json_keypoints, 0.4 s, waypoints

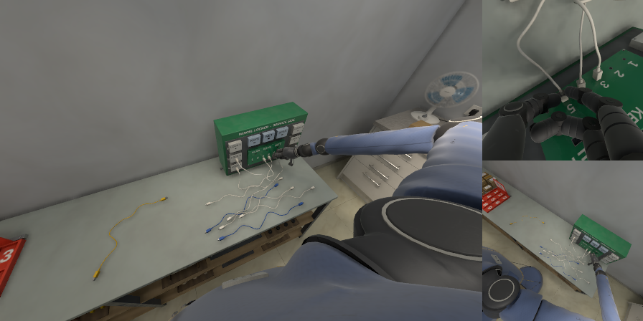R 757 -590 112, 67 25 -70, 27 80 54, 0, tips 0 -14 171, 15 12 176, -15 -25 119. Base. Head -24 47. Camera 126 -43 926, 62 -27 -73, -40 -92 -1
{"arm": {"points": [677.2, -619.7, 196.3, 754.6, -597.7, 106.8, 759.9, -581.7, 117.6], "thumb": [0.0, -14.1, 171.4], "index": [15.2, 12.5, 175.5], "middle": [-15.2, -25.4, 119.2]}, "base": [0.0, 0.0, 0.000], "head": [-0.412, 0.819]}

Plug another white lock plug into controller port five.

{"arm": {"points": [688.9, -618.9, 195.4, 767.1, -596.7, 106.6, 772.3, -580.7, 117.4], "thumb": [0.0, 8.8, 159.3], "index": [15.2, -14.7, 161.6], "middle": [-15.2, -25.4, 119.4]}}
